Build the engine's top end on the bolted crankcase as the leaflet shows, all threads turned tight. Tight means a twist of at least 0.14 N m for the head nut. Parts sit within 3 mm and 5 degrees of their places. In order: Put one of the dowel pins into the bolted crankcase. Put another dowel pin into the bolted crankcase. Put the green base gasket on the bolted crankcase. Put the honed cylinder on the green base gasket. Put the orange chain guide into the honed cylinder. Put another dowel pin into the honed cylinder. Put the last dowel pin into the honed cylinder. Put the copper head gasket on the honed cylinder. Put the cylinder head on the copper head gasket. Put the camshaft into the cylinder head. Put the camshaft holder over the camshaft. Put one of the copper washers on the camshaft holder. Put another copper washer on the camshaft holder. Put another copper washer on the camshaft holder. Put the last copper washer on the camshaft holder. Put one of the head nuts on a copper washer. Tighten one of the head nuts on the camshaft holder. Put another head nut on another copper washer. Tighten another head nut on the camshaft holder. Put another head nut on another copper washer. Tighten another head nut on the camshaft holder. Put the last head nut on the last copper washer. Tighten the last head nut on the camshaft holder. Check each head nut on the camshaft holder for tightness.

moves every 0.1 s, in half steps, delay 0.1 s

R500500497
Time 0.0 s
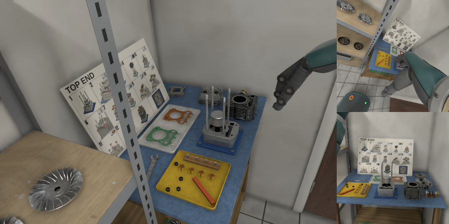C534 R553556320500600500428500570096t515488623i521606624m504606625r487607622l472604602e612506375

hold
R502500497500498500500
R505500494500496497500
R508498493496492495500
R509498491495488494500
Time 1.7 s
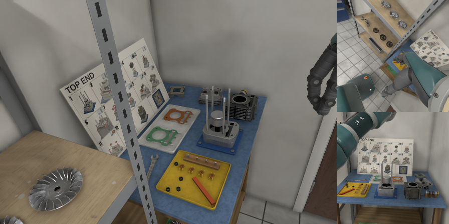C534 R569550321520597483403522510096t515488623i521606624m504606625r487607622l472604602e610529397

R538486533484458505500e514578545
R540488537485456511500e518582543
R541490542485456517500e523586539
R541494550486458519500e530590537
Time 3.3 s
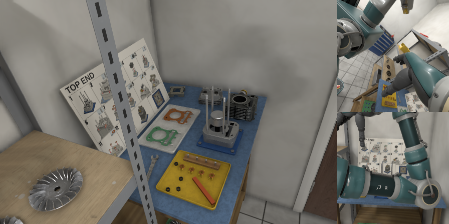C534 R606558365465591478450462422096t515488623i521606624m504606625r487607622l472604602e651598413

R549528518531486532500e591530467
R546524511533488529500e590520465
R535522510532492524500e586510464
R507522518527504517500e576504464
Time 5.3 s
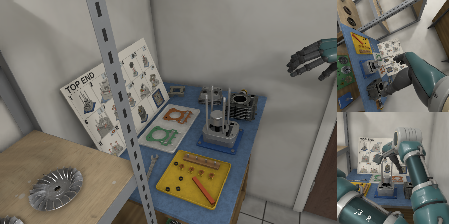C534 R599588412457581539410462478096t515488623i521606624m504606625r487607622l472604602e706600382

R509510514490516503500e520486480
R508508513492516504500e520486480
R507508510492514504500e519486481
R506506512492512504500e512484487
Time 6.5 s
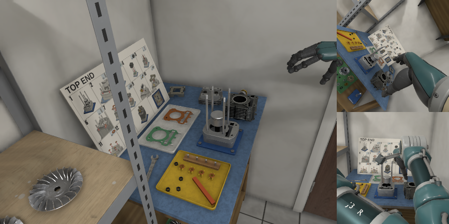C534 R603592420460585535411455507096t515488623i521606624m504606625r487607622l472604602e715590375

Re506496492
R500500500499502502500
hold
hold
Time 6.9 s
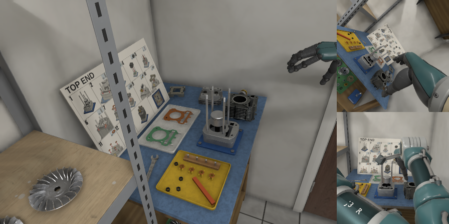C534 R603593421460585535411454509096t515488623i521606624m504606625r487607622l472604602e716589374

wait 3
R498498496
hold
hold
R498500496
hold
hold
B504505505
B511514515
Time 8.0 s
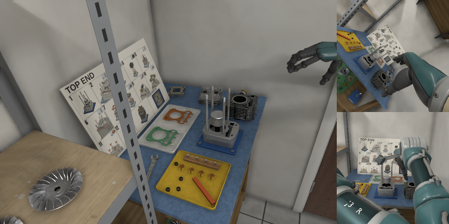C534 R603593421460585535412454509096t515488623i521606624m504606625r487607622l472604602e716589374

B519526528
R488500499500500497500 B527537538
B532545546
R494500498 B535549551
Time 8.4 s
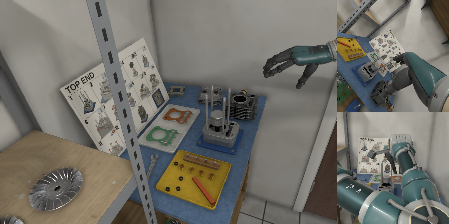C534 R578593416457585531411455501096t515488623i521606624m504606625r487607622l472604602e697588379

B536551553
B535550551
B533546548
B528540542
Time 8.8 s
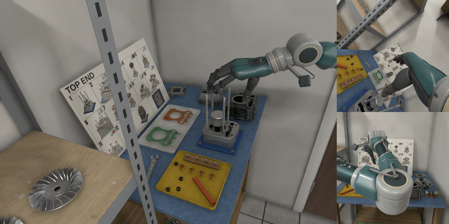C534 R538593403454585524411455489096t515488623i521606624m504606625r487607622l472604602e657589384

B522531533
B515521521
B507509510
hold
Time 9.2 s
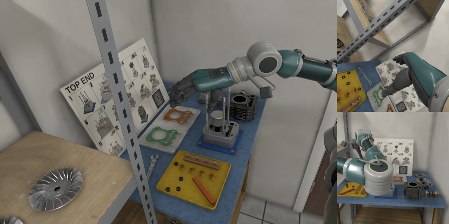C534 R508593390451585520413455479096t515488623i521606624m504606625r487607622l472604602e631589383

hold
hold
hold
hold
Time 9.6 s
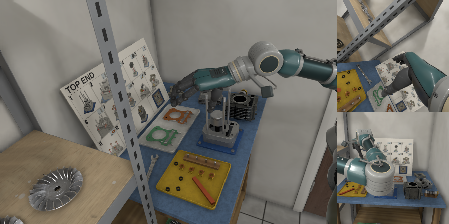C534 R510593391451585519413455480096t515488623i521606624m504606625r487607622l472604602e631589383

hold
hold
hold
E495500
E475500
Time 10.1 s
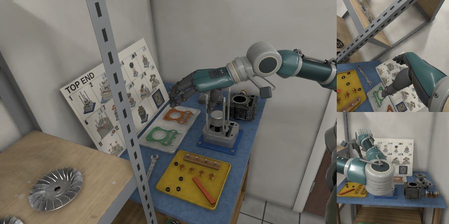C534 R509593390451585519413455479096t515488623i521606624m504606625r487607622l472604602e630589384

E443500
E410500
E385500
E375500
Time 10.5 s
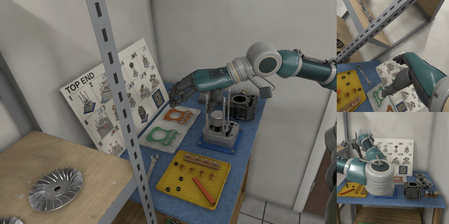C534 R509593390451585519413455479096t515488623i521606624m504606625r487607622l472604602e630589384

E383500
E407500
E442500
hold
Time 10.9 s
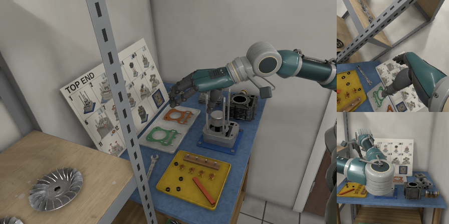C534 R509593390451585519413455479096t515488623i521606624m504606625r487607622l472604602e630589384

hold
hold
hold
hold
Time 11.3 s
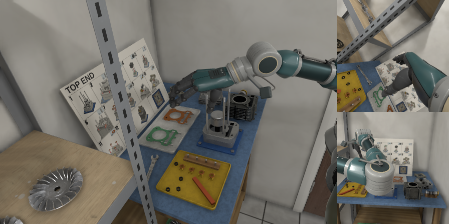C534 R509593390451585519413455479096t515488623i521606624m504606625r487607622l472604602e630589384

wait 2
Re494516499
Re492532499
Re484540499
Re484540499
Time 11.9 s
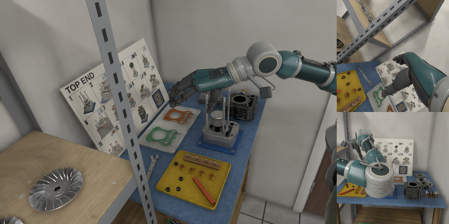C534 R509593390451585519413455480096t515488623i521606624m504606625r487607622l472604602e629592384

Re482542499
Re480544497
Re478544496
Re476546496
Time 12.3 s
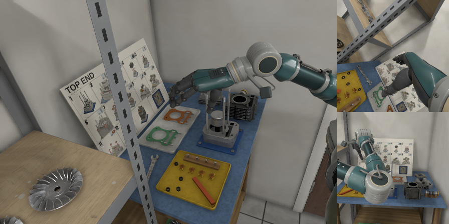C534 R509593390451585519413455479096t515488623i521606624m504606625r487607622l472604602e625600384

Re470546497
Re470550495
Re465550494
Re465546494
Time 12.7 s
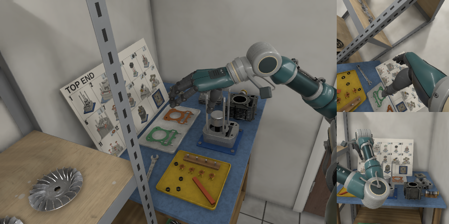C534 R509593390451585519413455479096t515488623i521606624m504606625r487607622l472604602e619610383

hold
hold
hold
hold
Ri499500500m500491500r500498500
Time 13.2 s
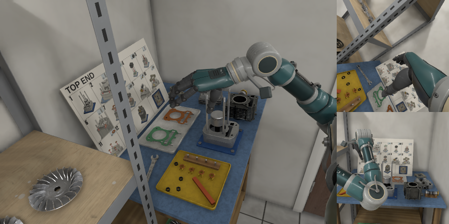C534 R509593390451585519413455479096t515488623i521606624m504606625r487607622l472604602e615615383

Ri497500500m500470494r500475500l501490505
Ri495500500m501447474r501445484l504460505
Ri495500500m502449453r502441459l507438483
Rm502470457r502462446l506448457
